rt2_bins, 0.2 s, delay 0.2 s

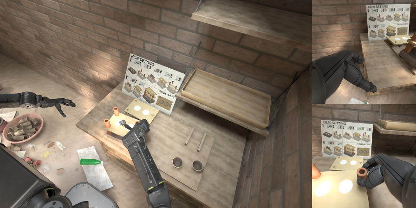R 527 -181 184, 20 55 -81, 94 -34 1, 22, tips 13 22 104, 18 57 106, 4 57 105, -11 52 102, -23 53 91. L 435 250 121, 6 -60 -79, -98 -19 7, 75, tips 13 5 105, 18 -83 105, 3 -83 105, -11 -84 103, -23 -81 90. Base. Camera 171 -450 897, 58 28 -77, 49 -87 5

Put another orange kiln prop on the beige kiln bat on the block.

0 128 128 122 128 128 128 233 128 128 128 128 128 128 128 128 128 128 128 128 128 128 128 128 128 128 128 128 128 18 128 128 128 128 128 128 128 128 128 128 128 128 128 128 128 128 128 128
